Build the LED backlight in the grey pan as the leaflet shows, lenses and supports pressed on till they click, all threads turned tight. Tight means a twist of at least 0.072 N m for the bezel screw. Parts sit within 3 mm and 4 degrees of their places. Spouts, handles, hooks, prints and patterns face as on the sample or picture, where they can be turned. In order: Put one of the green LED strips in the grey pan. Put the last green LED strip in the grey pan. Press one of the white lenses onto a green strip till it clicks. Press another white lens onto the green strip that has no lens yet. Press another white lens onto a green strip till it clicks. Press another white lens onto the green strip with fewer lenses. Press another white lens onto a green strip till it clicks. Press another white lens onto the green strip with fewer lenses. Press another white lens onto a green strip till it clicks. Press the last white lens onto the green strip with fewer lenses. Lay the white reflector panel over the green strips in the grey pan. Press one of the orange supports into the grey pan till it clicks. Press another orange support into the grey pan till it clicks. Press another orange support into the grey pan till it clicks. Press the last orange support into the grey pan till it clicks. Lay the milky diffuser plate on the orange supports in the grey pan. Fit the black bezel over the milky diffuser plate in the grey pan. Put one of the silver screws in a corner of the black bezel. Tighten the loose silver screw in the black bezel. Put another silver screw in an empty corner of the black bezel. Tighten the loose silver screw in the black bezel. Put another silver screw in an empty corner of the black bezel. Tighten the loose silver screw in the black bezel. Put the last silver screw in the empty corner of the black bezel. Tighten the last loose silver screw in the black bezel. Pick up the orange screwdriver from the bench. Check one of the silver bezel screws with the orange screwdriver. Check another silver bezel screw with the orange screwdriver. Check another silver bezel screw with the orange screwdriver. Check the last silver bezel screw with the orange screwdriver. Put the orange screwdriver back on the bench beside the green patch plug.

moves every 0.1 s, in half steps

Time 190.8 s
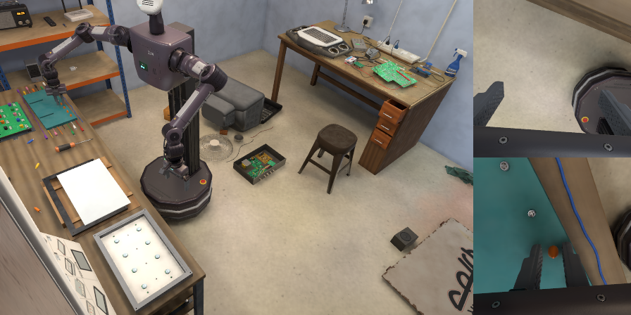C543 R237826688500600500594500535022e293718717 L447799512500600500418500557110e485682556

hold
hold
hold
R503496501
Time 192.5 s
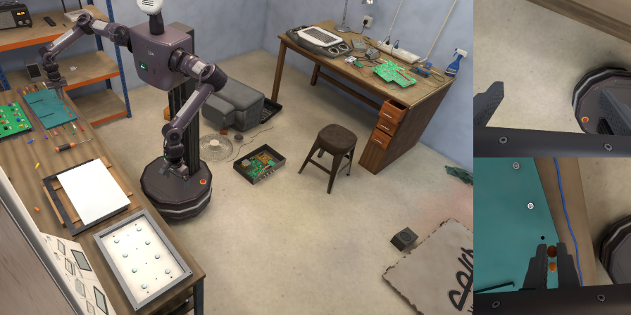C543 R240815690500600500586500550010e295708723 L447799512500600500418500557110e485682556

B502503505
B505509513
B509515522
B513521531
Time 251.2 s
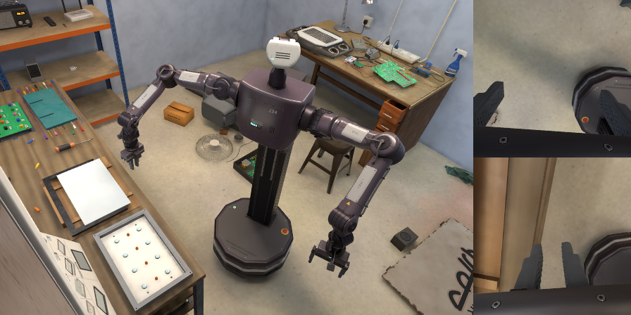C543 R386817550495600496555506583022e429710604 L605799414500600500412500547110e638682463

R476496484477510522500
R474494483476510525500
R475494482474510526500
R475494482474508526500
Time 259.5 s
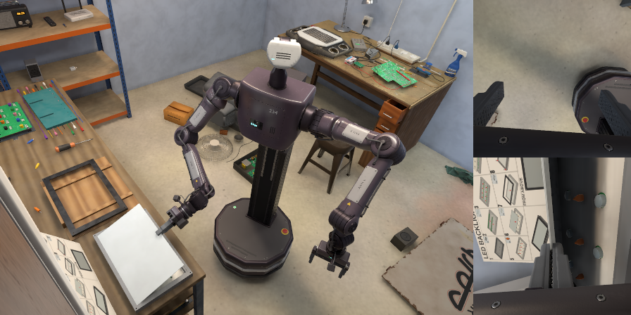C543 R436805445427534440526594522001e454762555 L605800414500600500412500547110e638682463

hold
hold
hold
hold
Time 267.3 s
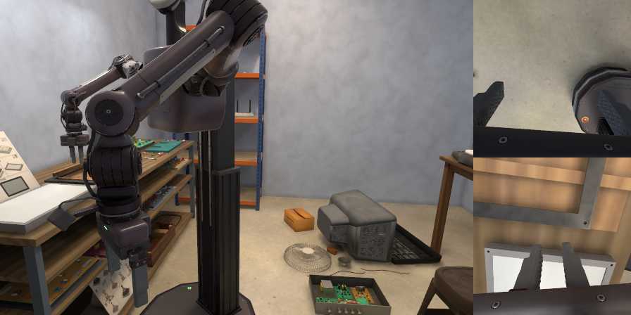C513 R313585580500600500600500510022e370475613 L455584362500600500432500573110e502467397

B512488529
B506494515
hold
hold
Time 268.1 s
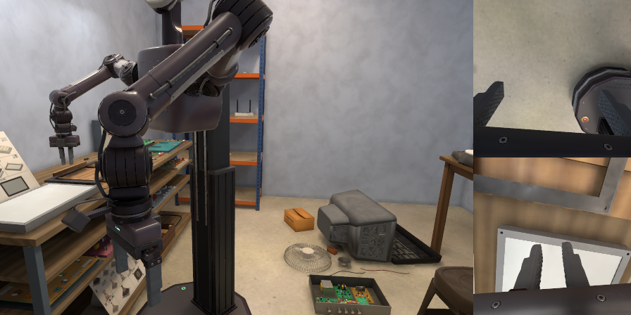C513 R308585574500600500599500514022e361475608 L459584363500600500429500571110e504467400

hold
hold
R505498504500500500518
R510504519500502500500
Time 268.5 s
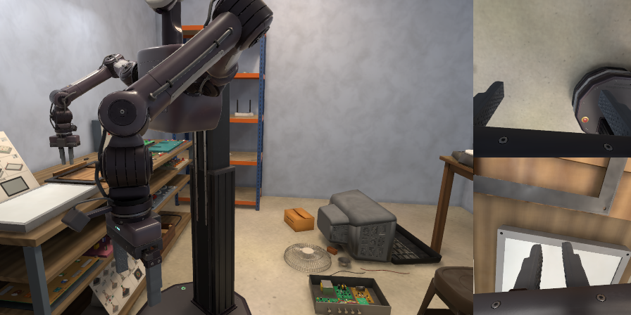C513 R308585575500600500599500514022e361475608 L459584363500600500429500571110e504467400

R518510537500506500500
R530516561500508500500
R540520580500510500500
R543522589499512502500
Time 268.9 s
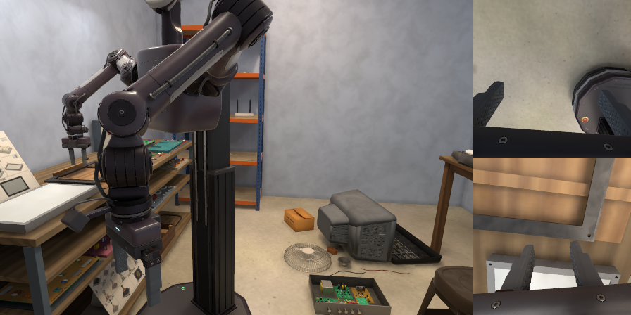C513 R315589589500600501600500507040e365470609 L459584363500600500429500571110e504467400

R543524589499512502500
R543524589500512500500
R543524589500512500500
R542522591500510500500e518498509
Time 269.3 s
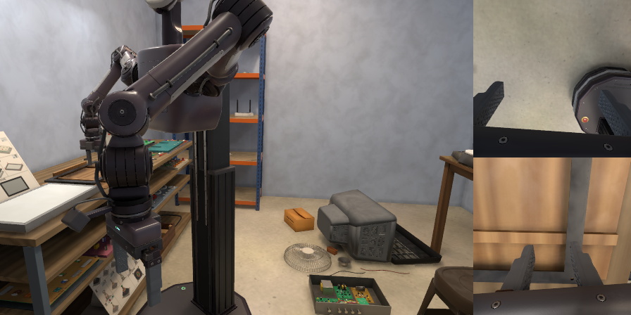C513 R325595609500600500600500498040e370465611 L459584363500600500429500571110e504467400

R543522589500510500500
R543522589500512500500
R541522584500512500500
R533518566500508500500
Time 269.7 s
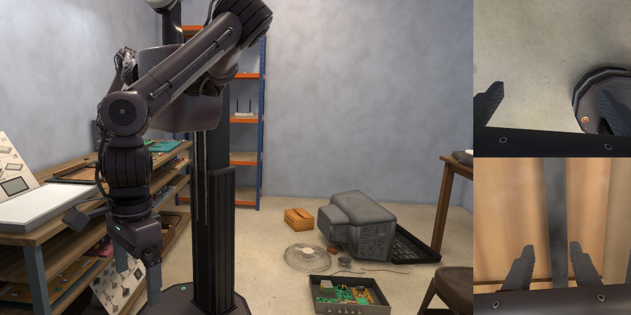C513 R334600627500600500599500489040e373466612 L459584363500600500429500571110e504467400

R522512543500506500500
R511504521
hold
hold
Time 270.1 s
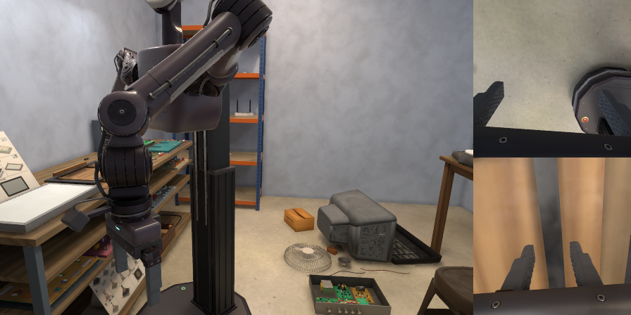C513 R335601631500600500599500488040e373467613 L459584363500600500429500571110e504467400

hold
R504512500
R504526500
R501530498
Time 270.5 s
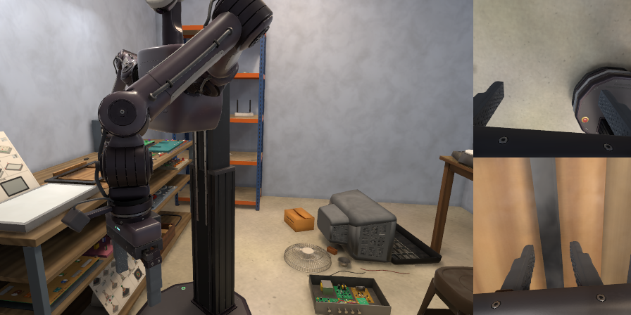C513 R336605631500600500599500488040e371469613 L459584363500600500429500571110e504467400

R500528500
R503526499
R502520501
hold
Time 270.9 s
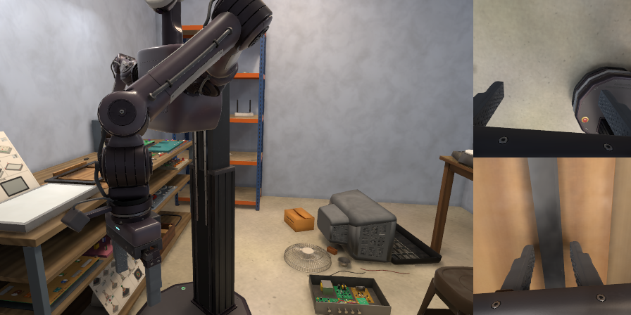C513 R336610631500600500599500488040e368473612 L459584363500600500429500571110e504467400

hold
R503498499499500502460
hold
R502500501
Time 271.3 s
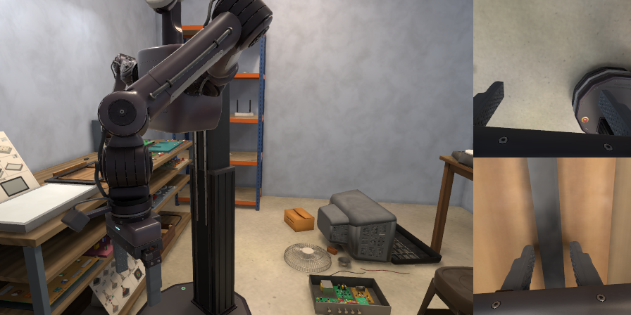C513 R336610631500600500599500488040e368473612 L459584363500600500429500571110e504467400

hold
hold
hold
R502496501
R502478501
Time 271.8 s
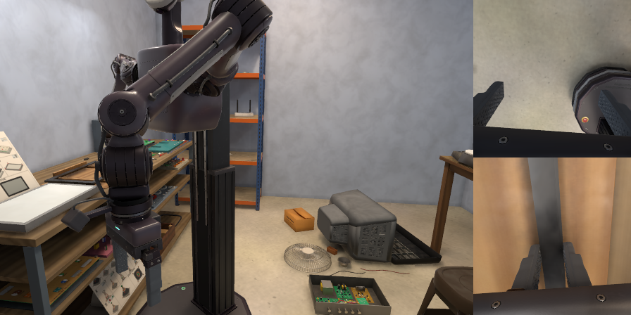C513 R336610631500600500599500488025e368473612 L459584363500600500429500571110e504467400

R503458499
R502446488
R502448471e531464503
R504466439500500500500e523476502
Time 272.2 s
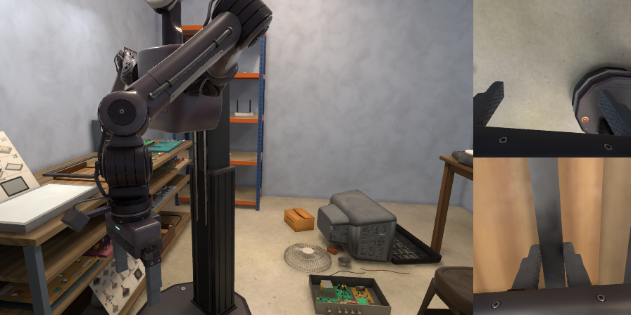C513 R336600628500600500599500488025e374466613 L459584363500600500429500571110e504467400

R503486409498500499500
R504494394
R503496392498500499500
R503496392
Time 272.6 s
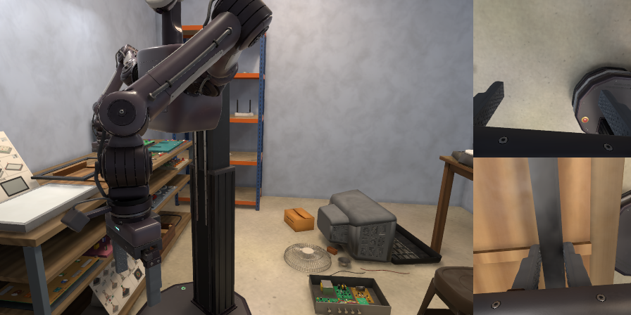C513 R336598606501600500599499487025e374464612 L459584363500600500429500571110e504467400

R504496393498500499500
R505496391
R503496390498500499500
R503496392
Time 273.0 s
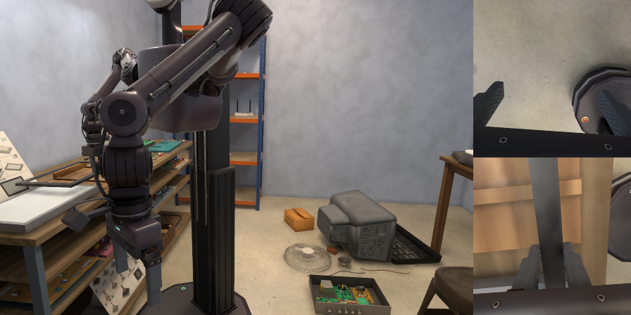C513 R336598582502600499599498487025e370468612 L459584363500600500429500571110e504467400

R503496392496498500500
R503496392
R503496392498500499500
R504496393498500499500
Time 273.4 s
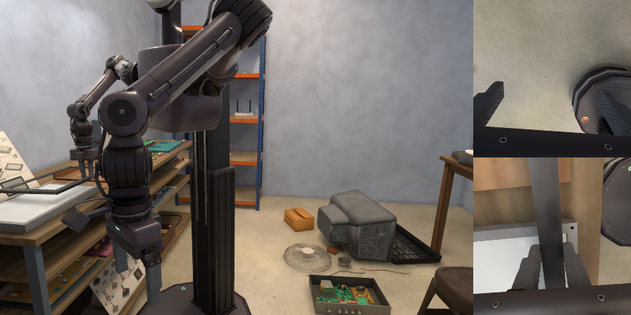C513 R336597558503600497599497487025e360477608 L459584363500600500429500571110e504467400

R503496392
R503496392
R504496393498500499500
R504496394
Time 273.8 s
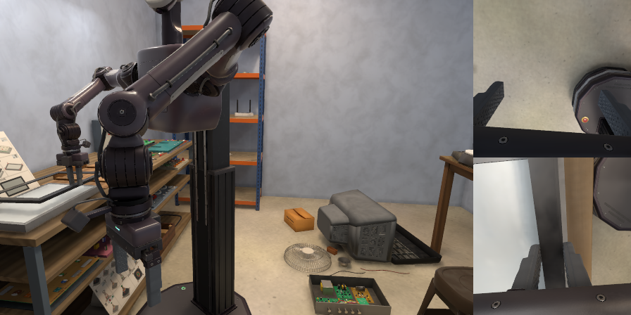C513 R337597533504600497599496487025e348491599 L459584362500600500429500571110e504467400

R503498401
R503504424
R503508452
R501506479498500499500
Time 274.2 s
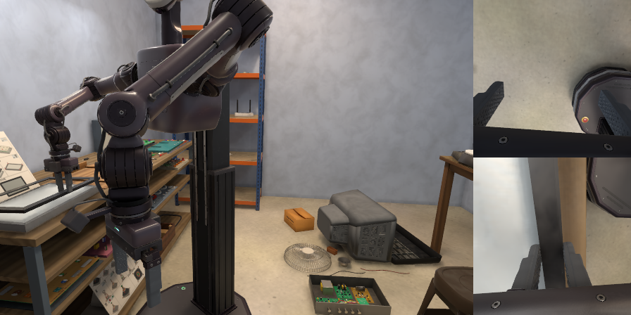C513 R337598516504600496599496487025e341502587 L459584362500600500429500571110e504467400

R501500496
hold
hold
hold
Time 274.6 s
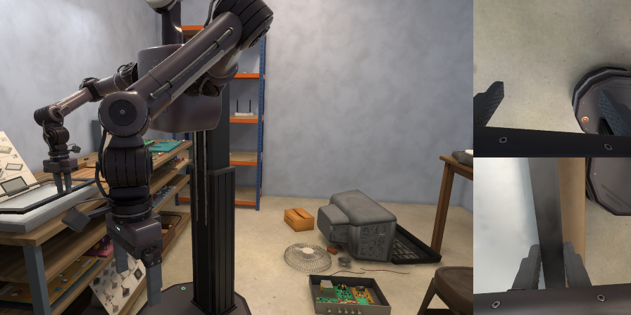C513 R337598515505600496599495487025e340502587 L459584363500600500429500571110e504467400

hold
R499504502501500503500
R499508502e495500492
R499514502499500502500
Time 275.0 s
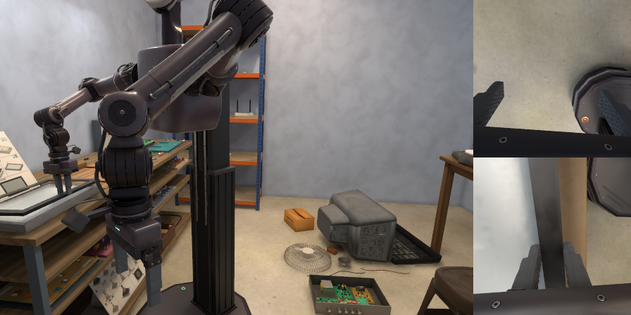C513 R337599515504600496599495487025e340502586 L459584362500600500429500571110e504467400

R500514500
R504512500
R504506495501500503500
R503508497502500505500
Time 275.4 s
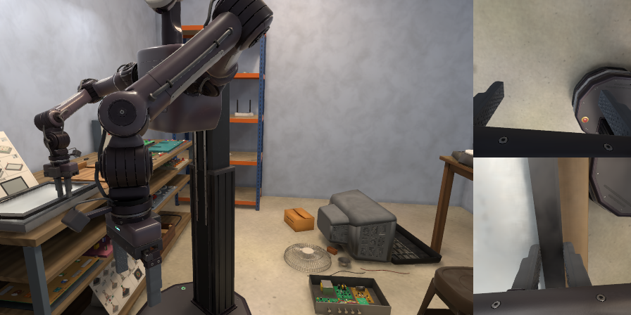C513 R337602515503600496599496487025e340503585 L459584362500600500429500571110e504467400

R503510499502500505500
R502512501503500503500
R502512501502500505500
R502512501502498505500
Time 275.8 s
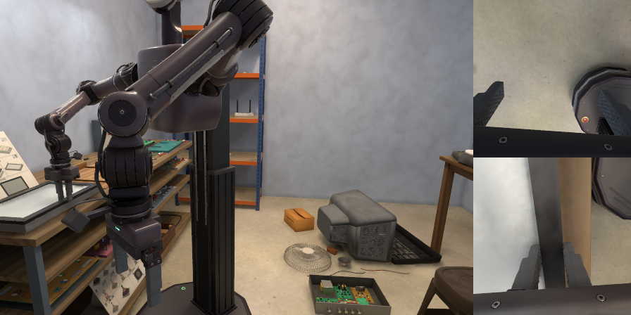C513 R337605514500600499599500487025e339505583 L459584362500600500429500571110e504467400

R502512501502500505500
R499508502501500503500
hold
hold
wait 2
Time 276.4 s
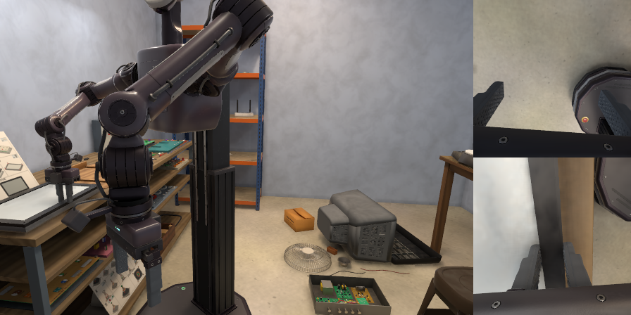C513 R337607514499600500599501487025e339506582 L459584362500600500429500571110e504467400

R501500503500500500510
R501500503500500500509
hold
hold
R499496502
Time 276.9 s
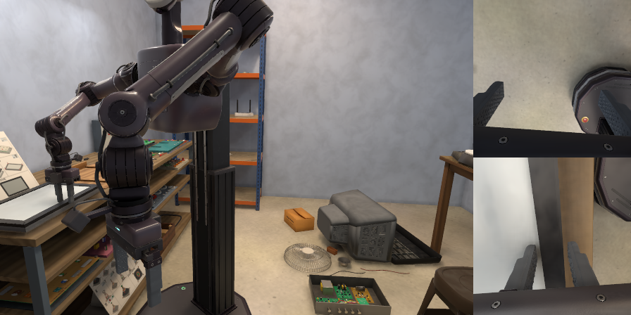C513 R337607515499600500599501487034e339506582 L459584362500600500429500571110e504467400

R499480502
R498464506500498500500
R480470531500490500500
R461484558500482500484
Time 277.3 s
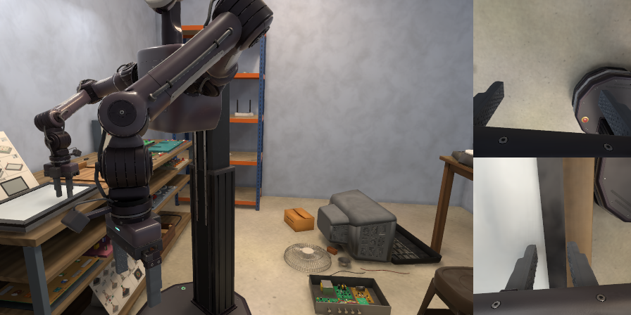C513 R335601517499600500600501490034e340503585 L459584362500600500429500571110e504467400

R447496576500478500500
R441500582500474500500
R441500582500474500500
R442498581500474500500
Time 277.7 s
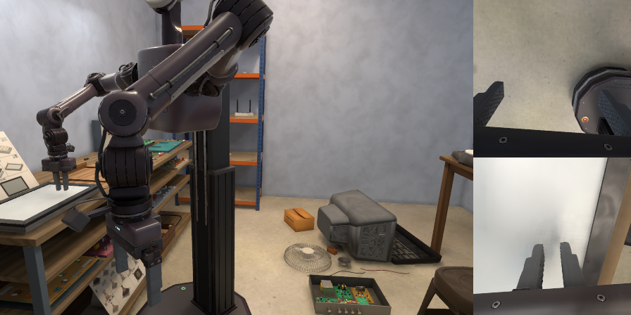C513 R323601534500600500600500509018e345495595 L459584363500600500429500571110e504467400

R443498581500474500500
R443498581500474500500
R443498581500472500500
R442500581500472500500
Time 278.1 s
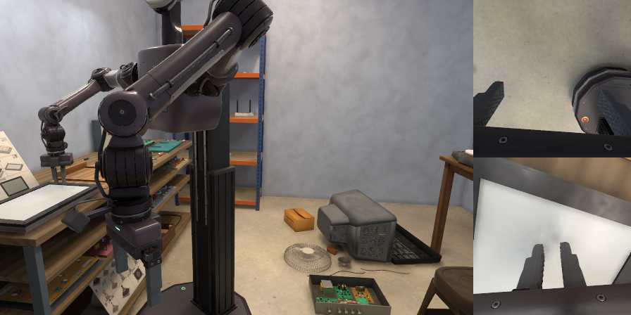C513 R310601552500600500596500529018e349490600 L459584363500600500429500571110e504467400

R442500581499474502500
R444498579499474502500
R444498579502474501500
R443498581502474501500
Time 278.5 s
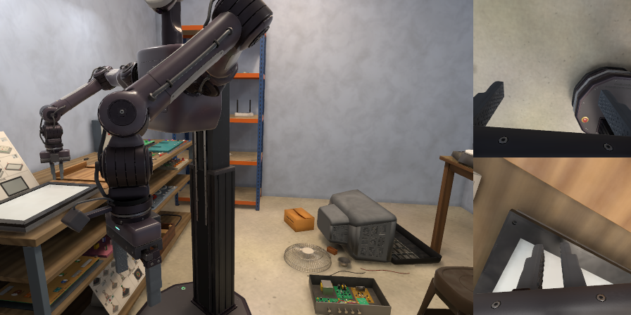C513 R297601570500600500588500547018e350489601 L459584363500600500429500571110e504467400

R445498577500474500500
R449498573500476500500
R459498557500482500500
R472498539501486503500
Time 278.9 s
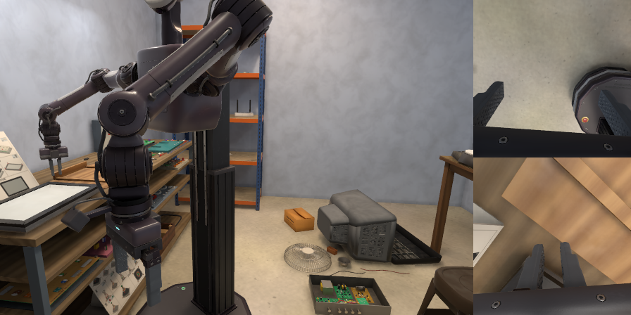C513 R286601586501600500579500562018e348492599 L459584363500600500429500571110e504467400

R488498519
hold
R504498500500500500500
hold
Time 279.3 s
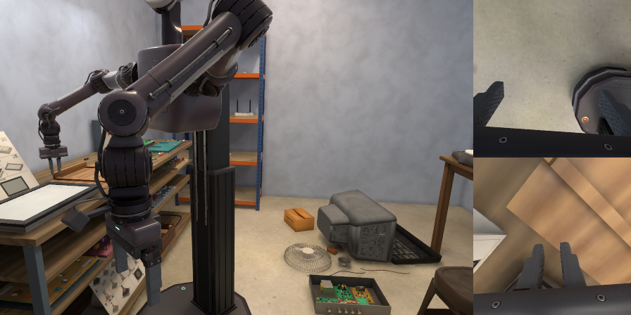C513 R284601588500600500577500564018e348492598 L459584363500600500429500571110e504467400

R502498501
B498498499
B496493496
B493488493
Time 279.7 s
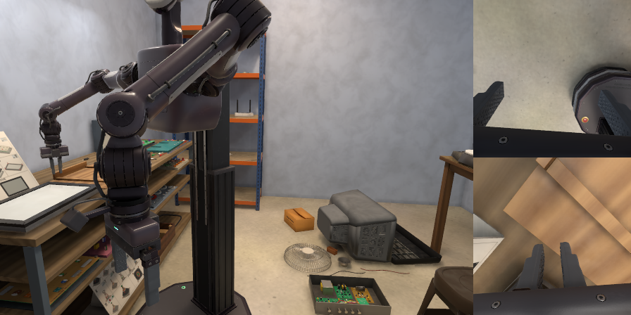C513 R285600591500600500577500564018e348492600 L457585364500600501430500571110e504467401

B489483491
B486478488
B483474486
B480470483
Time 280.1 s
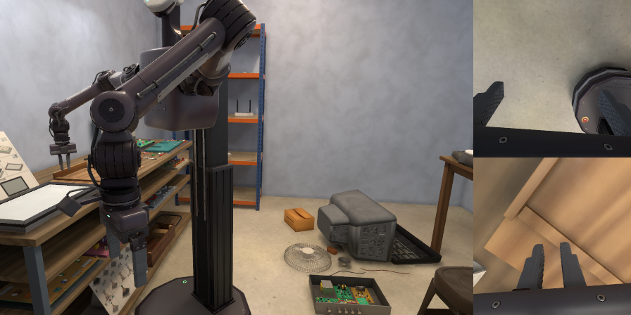C513 R285601610500600500579500561018e348492615 L449584376500600500433500574110e497467410

B478466481
B475462479
B473458477
B470454475
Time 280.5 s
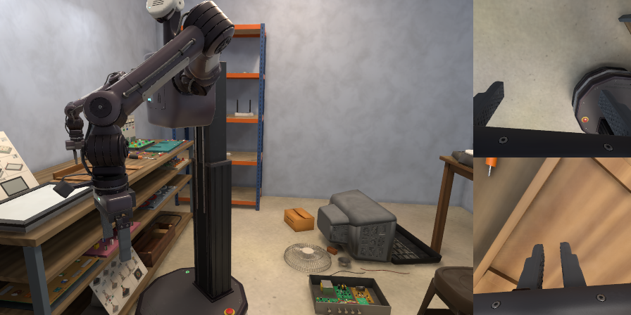C513 R287601642500600500583500555018e351492641 L435584398500600500438500578110e486467427

B468452474
B466449472
B465447470
B463444469
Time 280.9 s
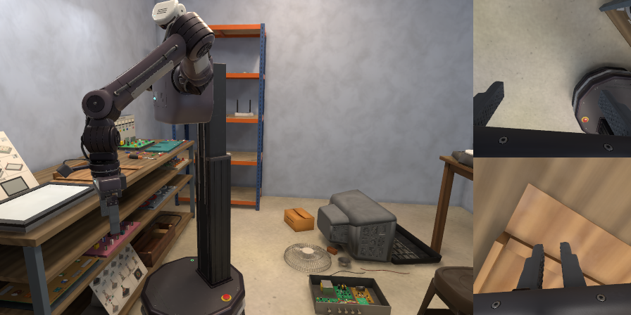C513 R294601683500600500588500548018e357492676 L419584427500600500445500583110e473467451

B462443468
B461442467
B461441467
B460439467
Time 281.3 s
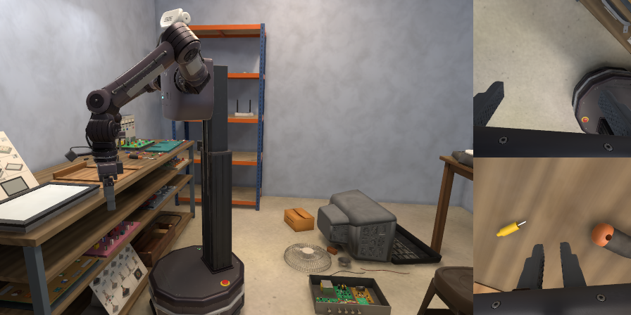C513 R305601730500600500592500538018e367492715 L404584462500600500454500589110e460467481

B460439467
B460440466
B460441466
B460441467
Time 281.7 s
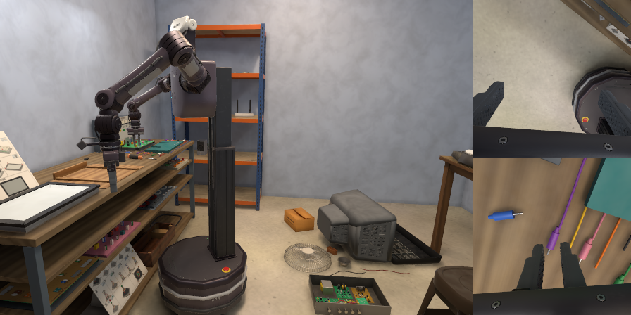C513 R322601776500600500596500529018e382492755 L392584500500600500463500593110e450467512

B461442468
B463444469
B464446470
B466448472
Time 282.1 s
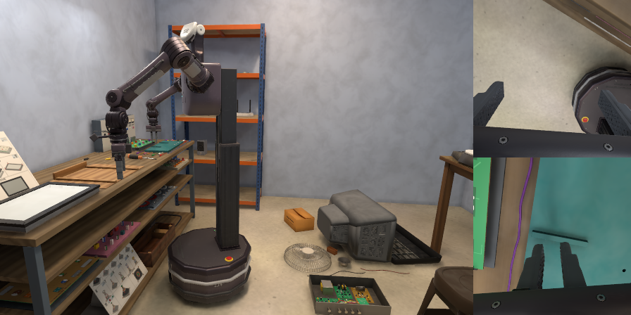C513 R342601817500600500598500519018e400492791 L386584535500600500472500596110e444467542

B468451473
B470454474
B472457476
B474461479
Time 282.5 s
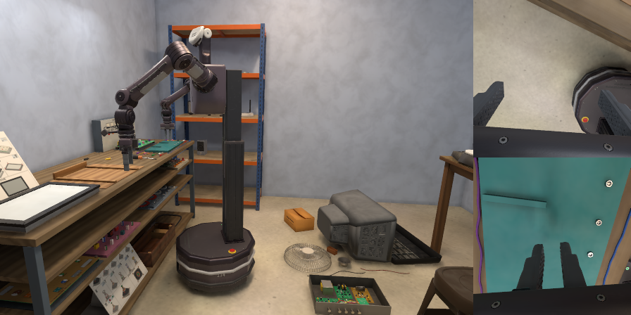C513 R360601848500600500599500512018e417492819 L383584564500600500480500598110e441467567

B477465481
B479468482
B482472484
B485477487
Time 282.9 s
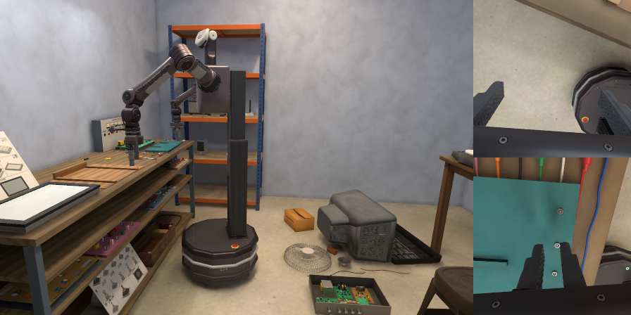C513 R374601868500600500600500507018e430492837 L382584584500600500485500599110e441467585

B489482490
B492487493
B495492496
B497496498
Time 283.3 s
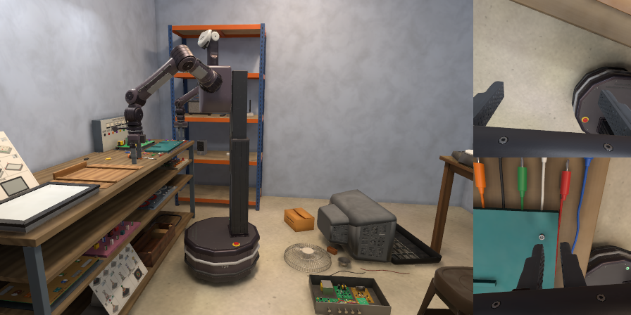C513 R380601876500600500600500505018e436492845 L382584591500600500487500599110e440467592

hold
hold
hold
hold
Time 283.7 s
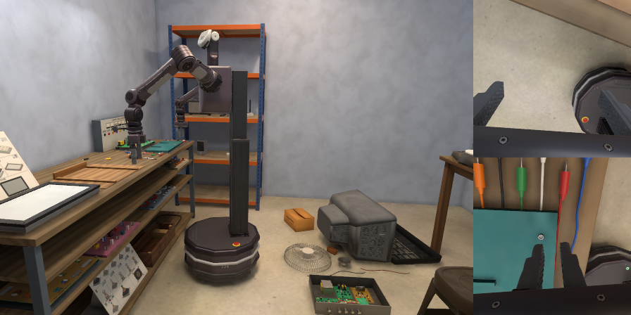C513 R380601876500600500600500505018e436492845 L382584591500600500487500599110e441467593

R498498499500494500500
R494498498500488500500
R488500498500480500500
R485502499500476500500
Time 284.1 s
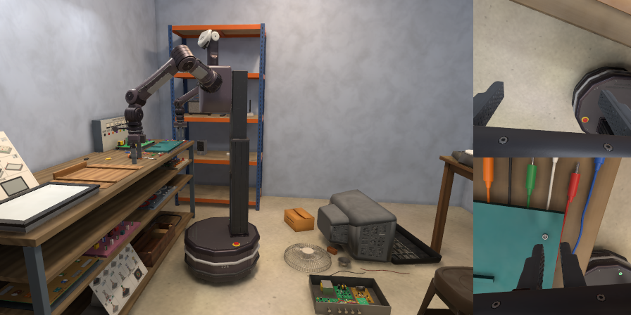C513 R378601876500600500599500516018e435494845 L382584591500600500487500599110e441467593

R488506498500482500500
R493510497500490500500
R498508499
hold
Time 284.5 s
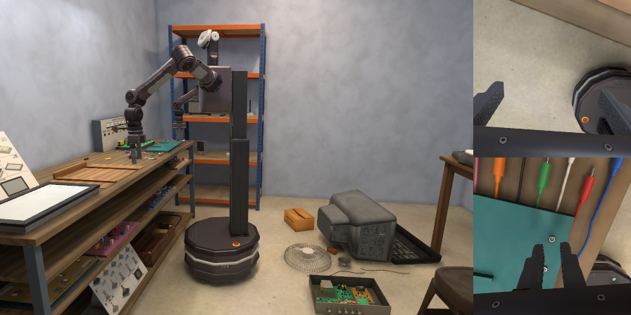C513 R376603876500600500597500523018e433496844 L382584591500600500487500599110e441467593

hold
hold
hold
R502516501
R501532503
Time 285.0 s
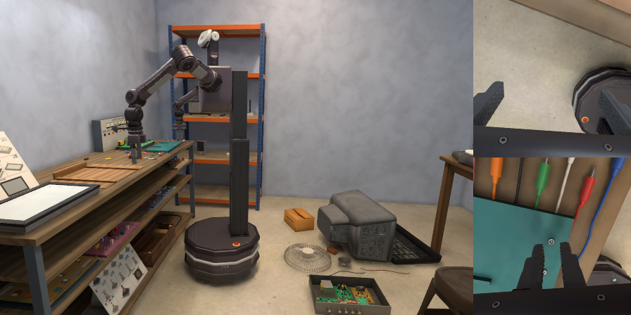C513 R376606876500600500597500523018e432497844 L382584591500600500487500599110e441467593

R500536500
R500528500
R503514499
hold
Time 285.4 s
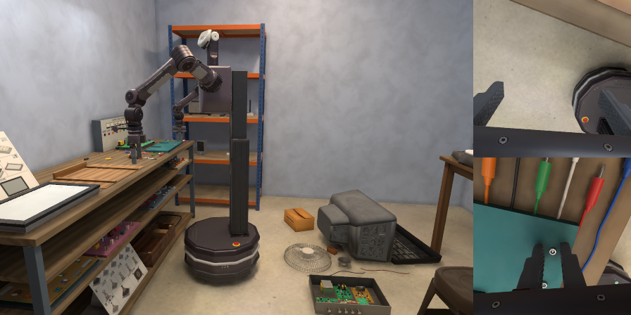C513 R376611876500600500597500523018e429501843 L382584591500600500487500599110e441467593

hold
R503498499499500502482
hold
hold
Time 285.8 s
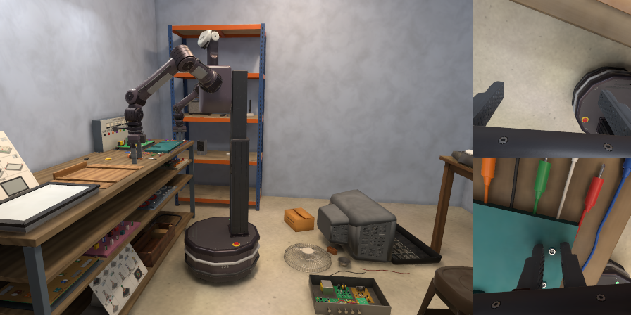C513 R376611876500600500597500523018e430500843 L382584591500600500487500599110e441467593

hold
hold
hold
R503494499
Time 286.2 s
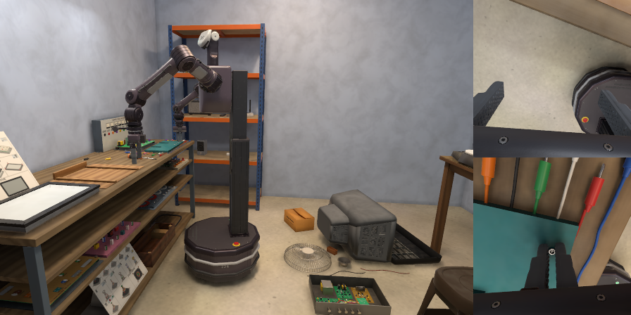C513 R376611876500600500597500523007e430500843 L382584591500600500487500599110e441467593

R503482499
R503464499
R506446496
R511436487
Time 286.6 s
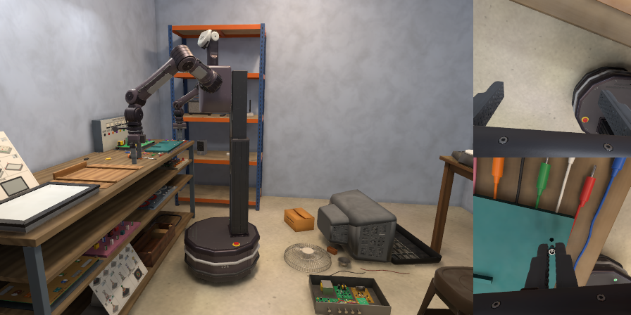C513 R376602876499600500597501522007e433496844 L382584591500600500487500599110e441467593

R530452460
R549474433
R548488435
R535494453
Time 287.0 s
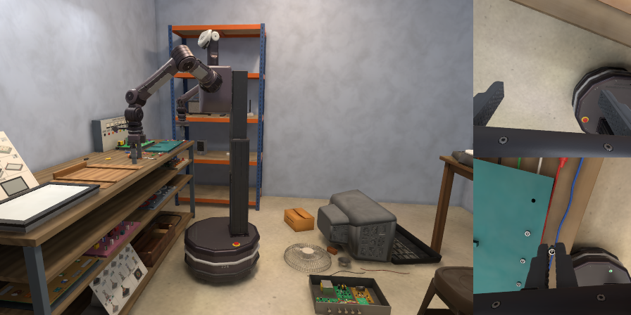C513 R385597863499600500597501522007e443485846 L382584591500600500487500599110e441467593

R517498477
R507500492
hold
hold
